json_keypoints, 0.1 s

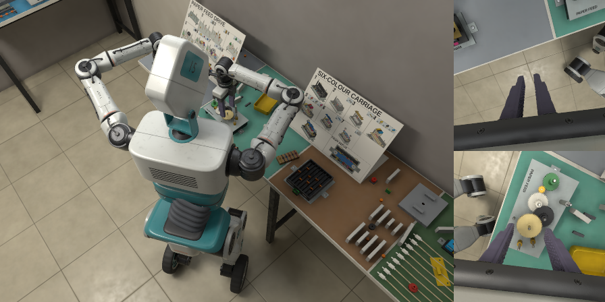R 436 -30 894, 0 1 -100, 95 -32 0, 61. L 470 260 937, 0 0 -100, -69 -72 0, 19. Base. Camera -596 -405 2150, 53 20 -82, 28 -96 -6
{"right": {"points": [436.0, -30.5, 1014.3, 398.0, -16.9, 894.3, 474.6, -42.6, 894.3]}, "left": {"points": [470.2, 259.5, 1057.4, 456.8, 245.8, 937.4, 483.5, 273.5, 937.4]}, "base": [0.0, 0.0, 0.000]}

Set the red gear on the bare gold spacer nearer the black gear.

{"right": {"points": [436.1, -30.3, 1045.3, 398.0, -16.9, 925.3, 474.6, -42.5, 925.3]}}
